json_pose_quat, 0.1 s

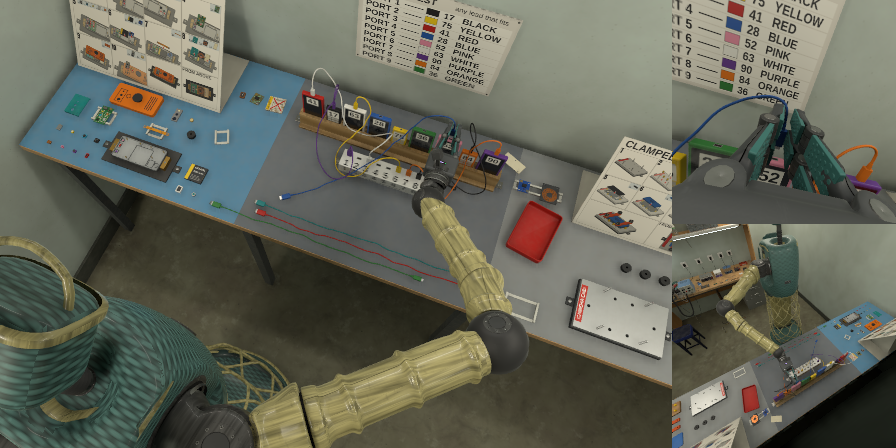R 1018 -263 1015, 99 16 0, 16 -99 0, 12. Base. Camera 183 -372 2242, 33 19 -93, 51 -86 0
{"arm": {"position": [1.018, -0.263, 1.015], "rotation": [0.059, -0.706, -0.058, -0.704], "gripper": 0.012}, "base": [0.000, 0.000, 0.000]}

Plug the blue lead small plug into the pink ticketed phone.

{"arm": {"position": [1.019, -0.265, 1.004], "gripper": 0.006}}
